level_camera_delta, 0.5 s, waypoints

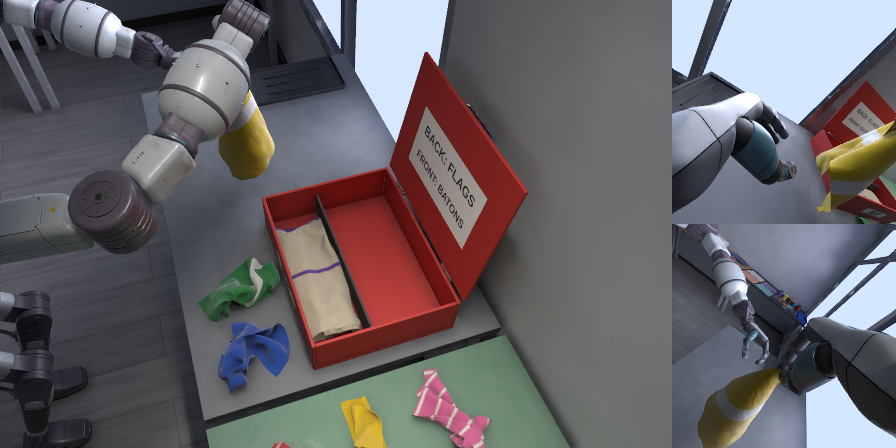R -239 840 1168, 1 97 24, -34 -22 92, 0, tips 19 55 151, 28 67 154, 6 63 152. L -336 1071 1349, 53 35 -78, -83 0 -56, 45, tips 21 -25 153, 30 -91 155, 6 -90 154. Base. Camera 1254, 0 78 63, 100 0 0

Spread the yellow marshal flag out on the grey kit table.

R498503501484515487500t506522490i500480491m500495497 L500500500500500500501t500500500i500500500m500500500 B500500500
